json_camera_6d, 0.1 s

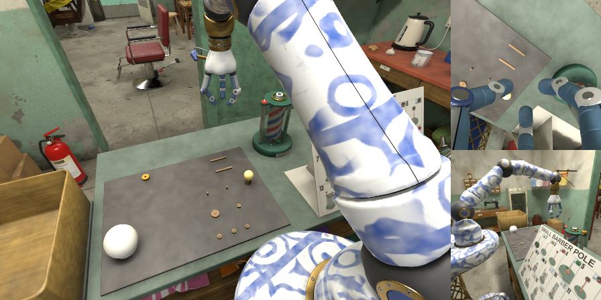R -10 -155 691, 2 75 66, 89 -31 33, 34, tips 0 -25 146, 22 13 146, -22 12 147. Base. Camera 589, -1 -75 -66
{"arm": {"position": [-0.010, -0.155, 0.691], "rotation": [-0.455, -0.579, 0.676, 0.890, -0.314, 0.330], "gripper": 0.034, "thumb": [0.000, -0.025, 0.146], "index": [0.022, 0.013, 0.146], "middle": [-0.022, 0.012, 0.147]}, "base": [0.000, 0.000, 0.000]}

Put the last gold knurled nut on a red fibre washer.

{"arm": {"position": [-0.064, -0.129, 0.686], "rotation": [-0.742, -0.429, 0.515, 0.670, -0.500, 0.549], "gripper": 0.034, "thumb": [0.000, -0.025, 0.146], "index": [0.021, 0.013, 0.146], "middle": [-0.022, 0.012, 0.147]}, "base": [0.000, 0.000, 0.000]}
